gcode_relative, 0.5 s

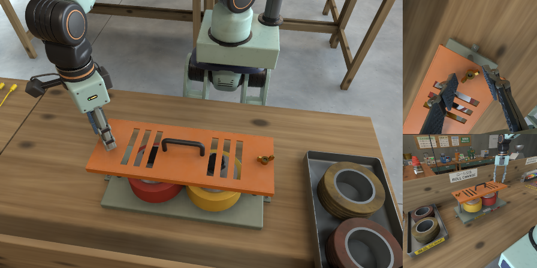R 524 -256 209, 1 0 -100, -71 -70 -1, 52. Base. Camera 909 30 729, -63 -9 -77, -15 99 1

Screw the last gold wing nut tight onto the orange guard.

G91 G1 X0.0 Y-0.1 Z0.2 A-0.4 B0.0 C13.8 S27.0
